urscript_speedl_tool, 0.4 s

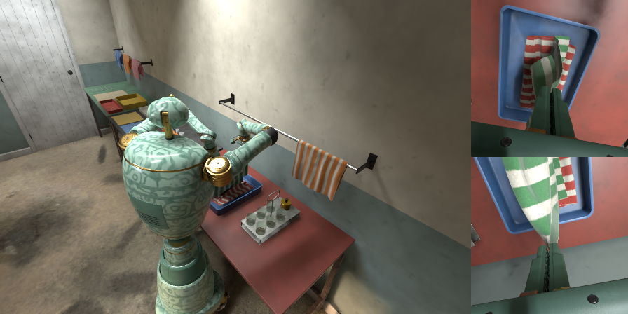R 85 824 1292, 11 99 8, -63 0 77, 2. L -110 820 1142, 11 99 9, -63 0 77, 2. Base. Camera 1084, 1 55 84, 100 -2 0

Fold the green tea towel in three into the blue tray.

speedl(in_tool([-0.012, 0.053, -0.064, 0.00, 0.00, 0.00]), a=5) # right
rq_move(242) # right
speedl(in_tool([-0.011, 0.052, -0.069, 0.00, 0.00, 0.00]), a=5) # left
rq_move(255) # left
set_base([0.000, 0.000, 0.000])
